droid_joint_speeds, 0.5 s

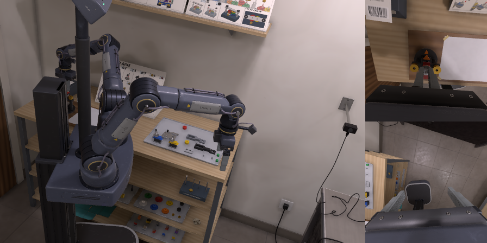R joints -16 31 -7 71 -16 82 13, 527 -188 360, 0 0 -100, 0 -100 0, 110. L joints 110 42 -42 71 46 68 -87, -279 605 158, 0 0 -100, 93 -36 0, 11. Torso joints 584. Base. Camera 272 -1218 1136, 7 85 -52, 99 -1 13

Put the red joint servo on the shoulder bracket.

[0.00, 0.00, 0.00, 0.00, 0.00, 0.00, 0.00, 0.00, 0.00, 0.04, 0.02, 0.01, 0.02, -0.05, -0.01, 1.00, 0.000, 0.000, 0.000, 0.000]
